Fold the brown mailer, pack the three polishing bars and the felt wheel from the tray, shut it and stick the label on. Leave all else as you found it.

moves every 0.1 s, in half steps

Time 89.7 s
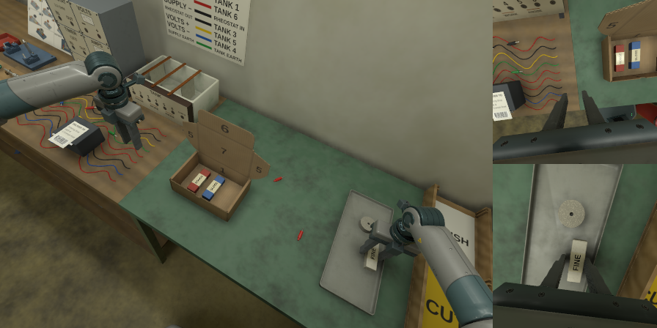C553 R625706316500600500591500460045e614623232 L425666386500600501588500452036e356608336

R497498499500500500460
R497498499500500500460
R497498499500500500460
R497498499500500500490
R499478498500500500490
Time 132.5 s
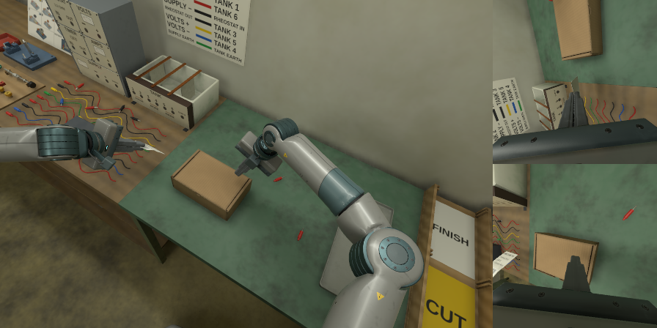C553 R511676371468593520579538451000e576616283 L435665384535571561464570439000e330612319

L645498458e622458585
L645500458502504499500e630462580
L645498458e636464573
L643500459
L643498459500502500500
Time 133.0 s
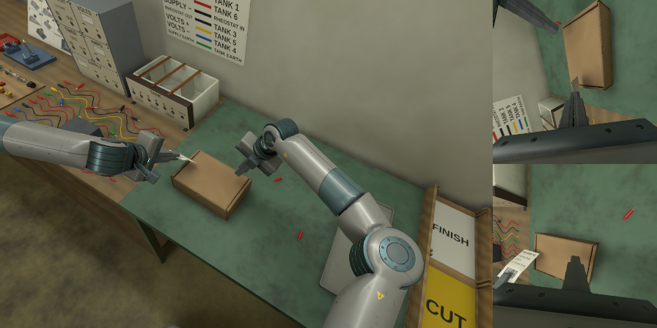C553 R511676371468593520579538451000e576616283 L464666376536571561463571440000e356603334

L643498459
L637502461500502500500e645482541
L600514471
L557526482
L520532492
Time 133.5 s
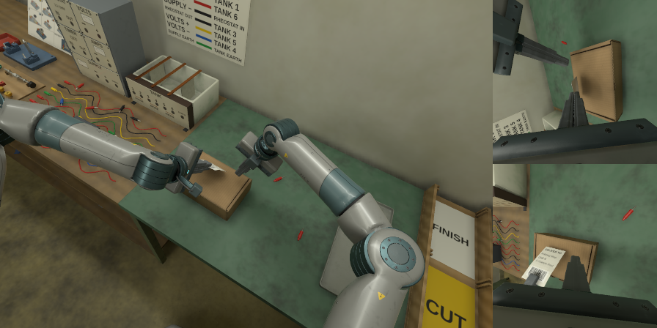C553 R512676371468593520579538451000e576616283 L487668370536571560463571440000e381600342

L503532497
L496528495
L497526493
L496524491
R497500499 L496524491
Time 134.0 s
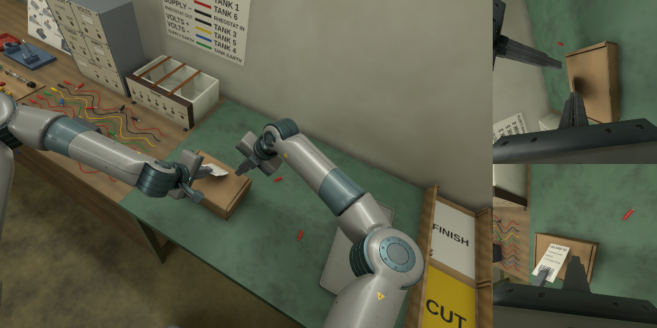C553 R512676371468593520579538451000e576616283 L487674369537571560463571440000e382605344

R477512511 L494528490
R454526525 L490536487
R437538536 L490540485
R428544541 L490540485
R428546541 L491538482
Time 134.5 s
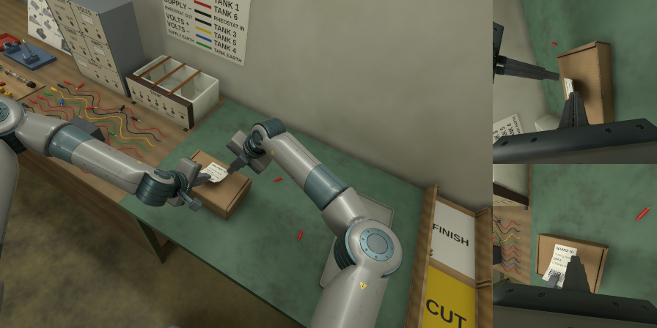C553 R503681376468593520579538451000e569619289 L486681367537571560463571440000e382610345

R433550537 L493536481e500522506
R454546525 L495524487
R475538514
R493524503
L500500494500500500520
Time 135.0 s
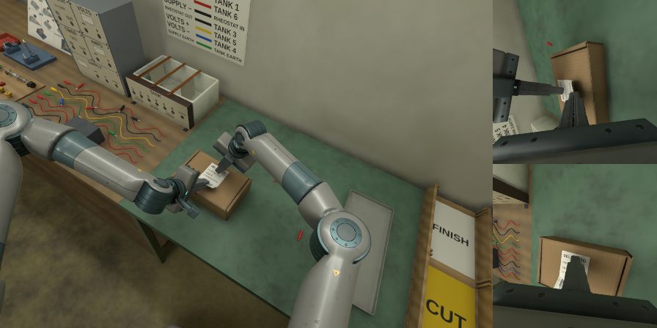C553 R495689381468593520579538451000e560624294 L485686365537570561463571440000e382612345

R499510498
hold
hold
L501496502
L506488509
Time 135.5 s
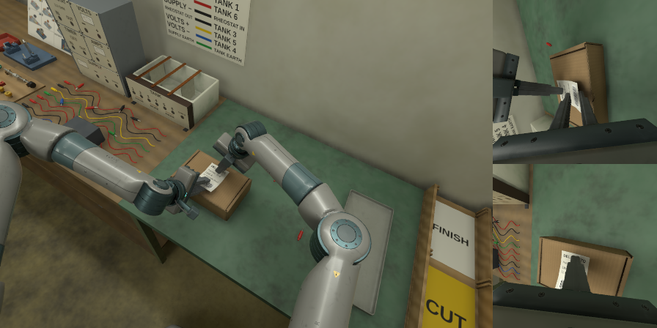C553 R495689381468592520579538451000e560624294 L485686365537570561463571440020e382613345

L510478513500500500528
L507470508
L499464496500500500535
L490462480
L482464471
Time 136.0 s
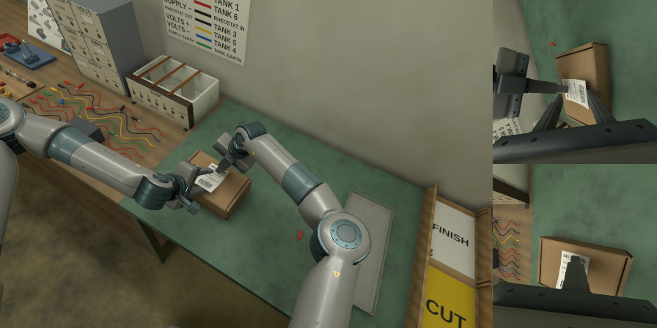C553 R495689381468592520579538451000e560624294 L485681365537570560463571440060e381609345

L479466463
L476468462
L478466461
L480468465e487472490
L485476474
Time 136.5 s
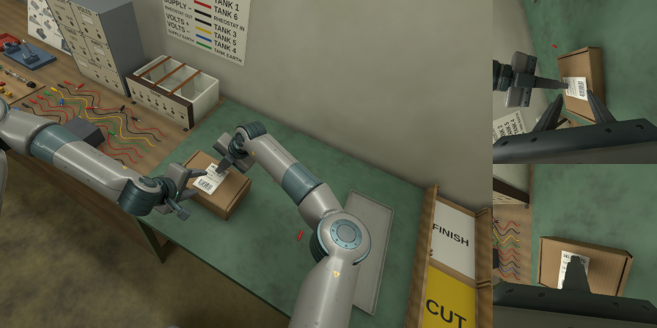C553 R495689381468592520579538451000e560624294 L481674358537570561463571440060e378605343

hold
hold
hold
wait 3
L499500498
hold
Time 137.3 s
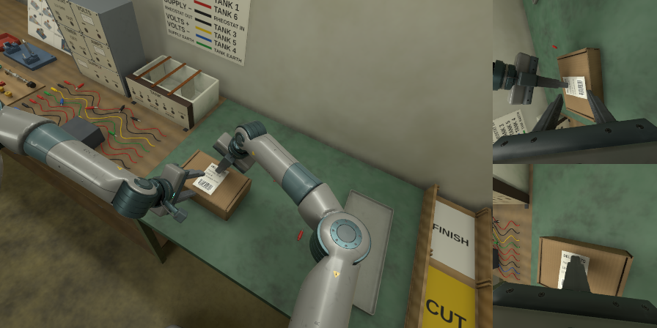C553 R495689381468593520579538451000e560624294 L479673357537570561463571440060e377603342

hold
L456486509490492496500
L413472519479480491540
L380462534468462489500
R497508499 L373464544461448488500e391490453
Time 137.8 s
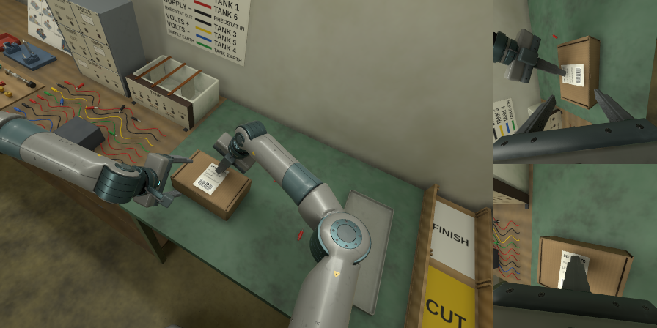C553 R495689381468593520579538451000e560624294 L466669360533576557474565428100e365603338

R497498499 L388474553455434490500e430486465
R496488495497500497500 L406482561453424491500e466486479
R489480483489500483500 L417490563452418493500e491490493
R481478469478500466500 L422492563452414493500e506492500
R473490455470500452500 L422492563452414493500
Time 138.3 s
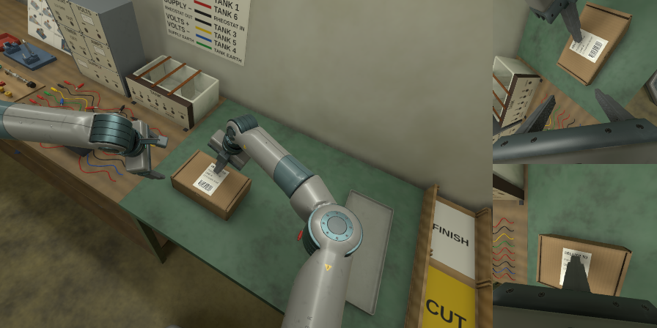C553 R493687379478597513582526449000e555620296 L448666373512591540522537410100e355600333

R471508449468500446500 L422492563455414494500
R479522459475500458500 L422494565453414495500
R490528476 L424494564453414495500
L427494565453414495500e530506516
L433494559457420495500
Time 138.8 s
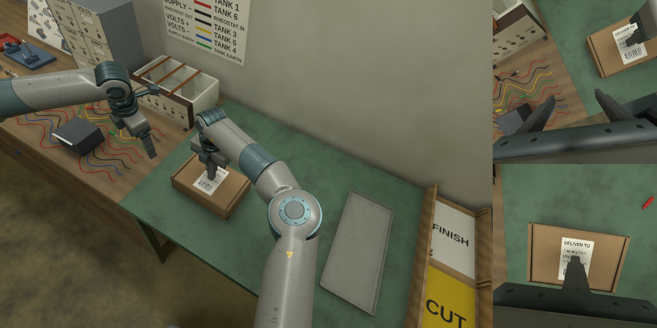C553 R489690374499600501585501447000e537616302 L432665387500599510573507432100e359601335

R502492493 L450496543469442497500
R499478486 L471496524484466498500
R483480462
R468490440 L497496499500496500500
R468512442
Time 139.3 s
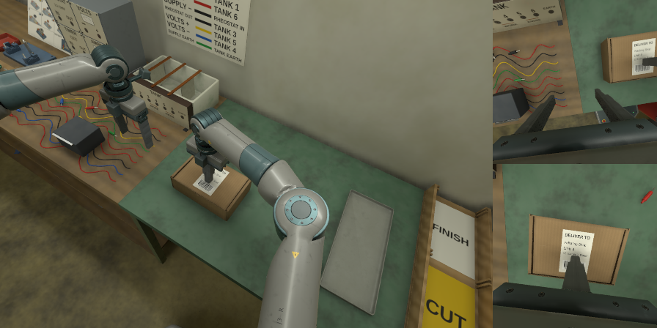C553 R486688368500600500585500447000e538614301 L427665391500600500585500448100e361602336

R481526462
R493524483
hold
hold
L501498497
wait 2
R503470492
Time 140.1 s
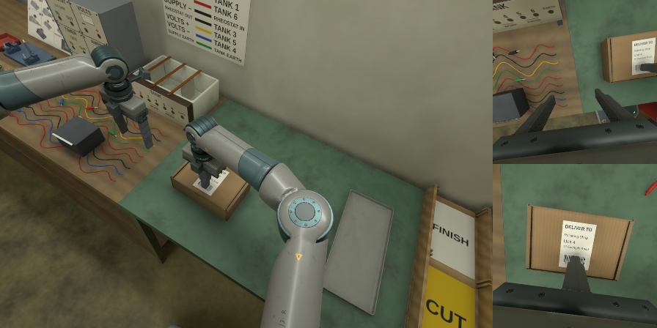C553 R485690365500600501585501447000e540614300 L427665391500600500585500447100e361602337

R512434487498502501540
R535412469498506501540e536444477
R563416447500512500540
R585436428500516500540
R598454421500520500540
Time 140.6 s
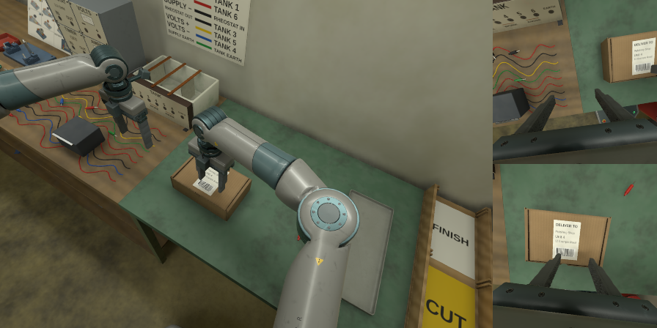C553 R492678359500600501582500443080e550605295 L427665391500600500585500447100e361602336

R602464416498520501520
R602468416498522501500
R602468415498522501500e603474429
R602468415498522501500e599474424
R604468414498520501500
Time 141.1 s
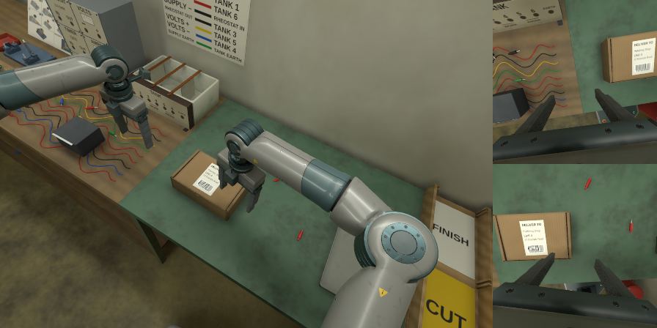C553 R512671343500600501573501432100e572598281 L427665391500600500585500447100e361602336

R604468414498520501500
R604470414498520501500
R599472420497520499500
R571480440
R540488465499508498500
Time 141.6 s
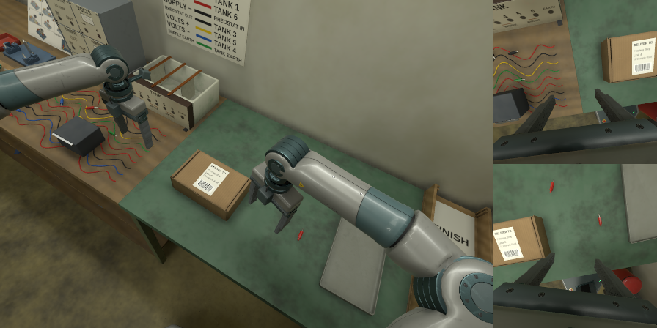C553 R532666327499600501563501422100e590596264 L427665391500600500585500447100e361602336

hold
hold
hold
hold
hold
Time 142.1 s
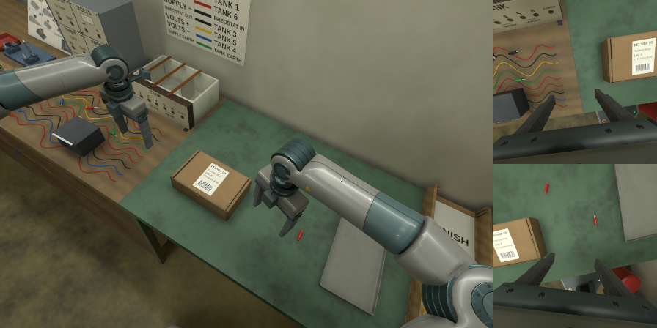C553 R534665325500600500562500422100e591595262 L427665391500600500585500447100e361602337

hold
hold
hold
hold
hold
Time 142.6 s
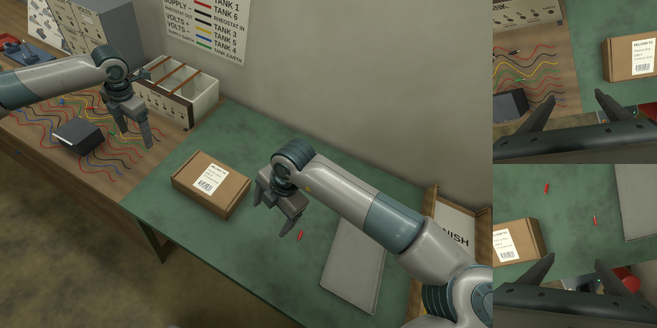C553 R534665325500600500562500422100e591595262 L427665391500600500585500447100e361602336

hold
hold
hold
hold
hold
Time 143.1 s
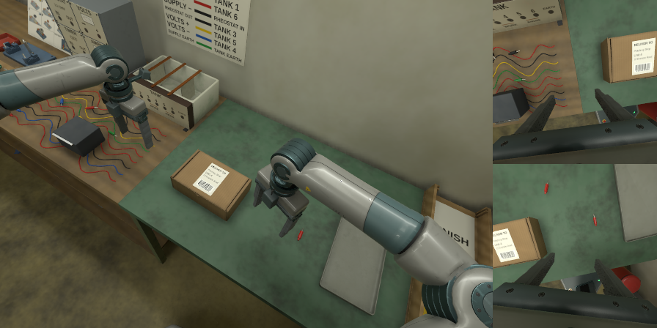C553 R534665325500600500562500422100e591595262 L427665391500600500585500447100e361602336

done
